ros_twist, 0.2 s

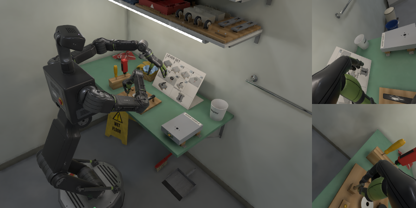R 468 111 87, 1 0 -100, -9 100 0, 0, tips 15 36 124, 18 53 126, 6 45 62, -10 43 56, -22 42 51. L 596 -70 279, 0 0 -100, -58 82 0, 96, tips 15 12 123, 21 -106 124, 4 -106 125, -13 -107 122, -28 -104 102. Base. Camera -356 -1098 1147, 53 57 -63, 75 -66 4

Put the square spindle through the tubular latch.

right_twist: {linear: {x: -0.002, y: -0.002, z: 0.092}, angular: {x: 0.00, y: 0.00, z: 0.00}}
right_gripper: {position: 0.000}
right_thumb: {thumb_x: 0.000, thumb_y: 0.000, thumb_z: 0.000}
right_index: {index_x: 0.000, index_y: 0.000, index_z: 0.000}
right_middle: {middle_x: 0.000, middle_y: 0.000, middle_z: 0.000}
right_ring: {ring_x: 0.000, ring_y: 0.000, ring_z: 0.000}
right_little: {little_x: 0.000, little_y: 0.000, little_z: 0.000}
left_twist: {linear: {x: 0.000, y: 0.000, z: 0.000}, angular: {x: 0.00, y: 0.00, z: 0.00}}
left_gripper: {position: 0.096}
left_thumb: {thumb_x: 0.000, thumb_y: 0.000, thumb_z: 0.000}
left_index: {index_x: 0.000, index_y: 0.000, index_z: 0.000}
left_middle: {middle_x: 0.000, middle_y: 0.000, middle_z: 0.000}
left_ring: {ring_x: 0.000, ring_y: 0.000, ring_z: 0.000}
left_little: {little_x: 0.000, little_y: 0.000, little_z: 0.000}
cmd_vel: {linear: {x: 0.000, y: 0.000}, angular: {z: 0.00}}
